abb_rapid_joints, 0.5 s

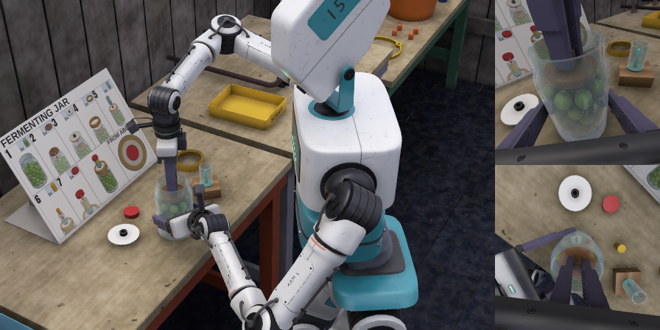R joints 106 37 -106 104 101 -81 64, 448 -152 945, 0 0 -100, 0 -100 0, 15. L joints 34 19 -67 105 27 -39 14, 448 -152 856, 43 -78 -46, -88 -48 0, 97. Torso joints 354. Base. Camera 277 1399 2129, -1 -81 -59, -100 3 -1
T_ROB_R: MoveAbsJ [106.1,36.7,-105.7,103.7,101.1,-81.4,64.3], vmax, fine, tool0;
T_ROB_R: g_MoveTo 15.2;
T_ROB_L: MoveAbsJ [34.2,19.1,-66.9,105.4,26.9,-38.5,14.0], vmax, fine, tool0;
T_ROB_L: g_MoveTo 97.4;
Set_torso [353.5];
Set_base [0.0,0.0,0.0];

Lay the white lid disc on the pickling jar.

T_ROB_R: MoveAbsJ [105.2,36.7,-106.1,103.8,100.1,-80.5,64.6], vmax, fine, tool0;
T_ROB_R: g_MoveTo 37.2;
T_ROB_L: MoveAbsJ [34.2,19.0,-66.9,105.4,26.7,-38.6,14.0], vmax, fine, tool0;
T_ROB_L: g_MoveTo 88.0;
Set_base [-0.1,0.0,0.0];
